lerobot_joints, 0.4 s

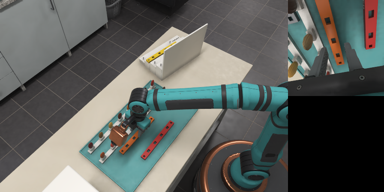R joints -38 3 103 7 70 -61, 547 413 80, -1 13 -99, -99 -12 0, 35. Base. Camera 150 753 1096, 42 -41 -81, -70 -72 0
{"j1.pos": -38.1, "j2.pos": 3.3, "j3.pos": 102.6, "j4.pos": 6.8, "j5.pos": 70.0, "j6.pos": -61.1, "grip.pos": 31, "forward.pos": 0.0, "left.pos": 0.0, "turn_left.pos": 0.0}

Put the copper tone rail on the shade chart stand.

{"j1.pos": -38.6, "j2.pos": 5.4, "j3.pos": 104.2, "j4.pos": 7.2, "j5.pos": 66.1, "j6.pos": -61.2, "grip.pos": 31, "forward.pos": -0.1, "left.pos": 0.2, "turn_left.pos": 0.0}
